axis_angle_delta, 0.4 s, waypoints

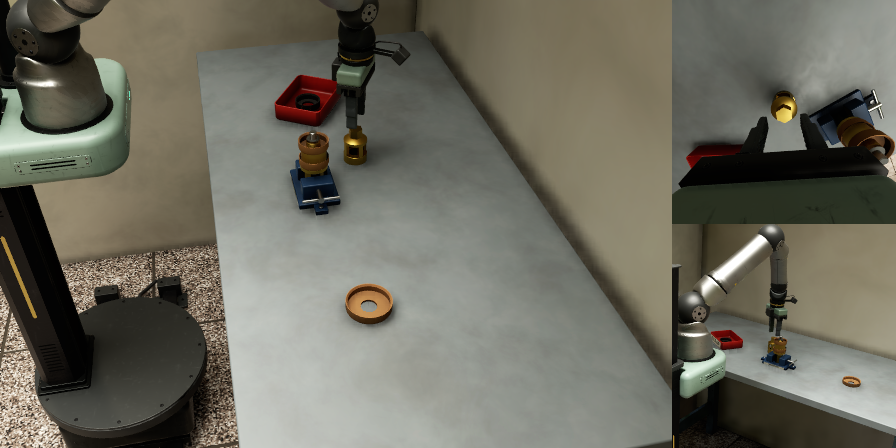R 581 -38 104, 0 0 -100, -47 -88 0, 46. Camera 306 -1209 833, 15 75 -64, 98 -20 0

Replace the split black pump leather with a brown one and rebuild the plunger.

position: 0.0 -0.1 -3.4; rotation: 0.99 0.13 -0.09 0.6
